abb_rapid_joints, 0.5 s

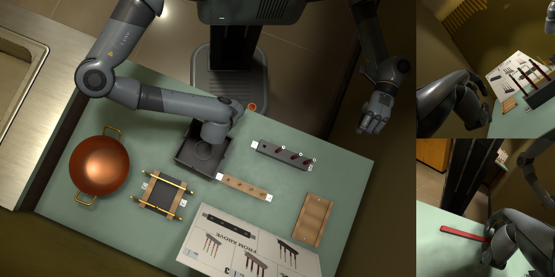R joints 62 52 -90 120 102 -55 -72, 319 -45 9, -3 -3 -100, -75 66 0, 10, tips 17 28 108, 26 65 109, 6 44 75, -13 40 66. L joints -39 23 16 110 -49 43 76, 406 354 132, 69 -32 -65, -59 27 -76, 4, tips 17 -31 107, 25 -60 109, 6 -44 75, -13 -41 67. Torso joints 703. Base. Camera 594 -114 1159, -16 0 -99, 0 100 0
T_ROB_R: MoveAbsJ [62.1,52.4,-90.0,119.8,101.9,-54.7,-71.6], vmax, fine, tool0;
T_ROB_R: g_MoveTo 10.0;
T_ROB_R: Set_thumb [17.0,27.9,107.6];
T_ROB_R: Set_index [25.6,65.2,109.5];
T_ROB_R: Set_middle [5.6,43.7,74.6];
T_ROB_R: Set_ring [-13.1,40.2,66.5];
T_ROB_L: MoveAbsJ [-38.8,23.4,16.3,109.8,-49.5,42.8,76.3], vmax, fine, tool0;
T_ROB_L: g_MoveTo 4.2;
T_ROB_L: Set_thumb [16.6,-31.5,107.0];
T_ROB_L: Set_index [25.2,-60.5,108.6];
T_ROB_L: Set_middle [5.6,-43.9,75.1];
T_ROB_L: Set_ring [-13.1,-40.5,66.5];
Set_torso [702.8];
Set_base [0.0,0.0,0.0];

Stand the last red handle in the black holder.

T_ROB_R: MoveAbsJ [61.0,51.3,-90.6,118.2,100.9,-54.1,-72.3], vmax, fine, tool0;
T_ROB_R: g_MoveTo 4.4;
T_ROB_R: Set_thumb [17.0,32.9,107.2];
T_ROB_R: Set_index [24.6,59.8,108.8];
T_ROB_R: Set_middle [5.6,43.7,74.7];
T_ROB_R: Set_ring [-13.2,40.3,66.2];
T_ROB_L: MoveAbsJ [-38.8,23.4,16.3,109.8,-49.5,42.8,76.4], vmax, fine, tool0;
T_ROB_L: g_MoveTo 4.3;
T_ROB_L: Set_thumb [16.7,-31.8,107.0];
T_ROB_L: Set_index [24.9,-60.2,108.5];
T_ROB_L: Set_middle [5.6,-43.9,75.2];
T_ROB_L: Set_ring [-13.3,-40.6,66.0];
Set_base [0.2,0.0,0.0];
